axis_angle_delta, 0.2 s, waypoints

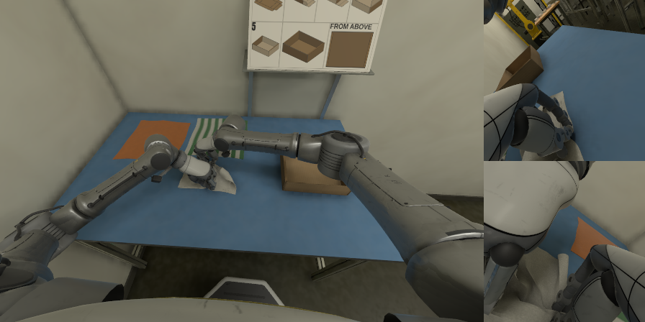R 605 203 817, 0 7 -100, 9 99 7, 4, tips 14 24 133, 22 40 130, 7 48 134, -11 51 132. L 495 182 815, 9 -4 -99, 1 100 -4, 0, tips 21 -62 129, 25 -75 134, 5 -41 130, -11 -59 132. Base. Head 5 50. Camera 131 7 1415, 64 6 -77, 9 -100 0

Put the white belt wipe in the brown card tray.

right position: -0.1 0.2 -0.4; rotation: 0.97 0.01 0.23 0.6; gripper: 0.0; thumb: 0.4 3.7 -1.3; index: -0.3 -0.9 -0.5; middle: -0.2 -0.8 -0.5; ring: 0.0 0.0 0.0
left position: 0.0 0.1 -0.1; rotation: 0.83 0.41 -0.39 0.2; thumb: 0.2 -2.1 -1.4; index: -0.2 1.6 -0.4; middle: 0.0 0.1 -0.1
base: 0.0 0.0 0.0
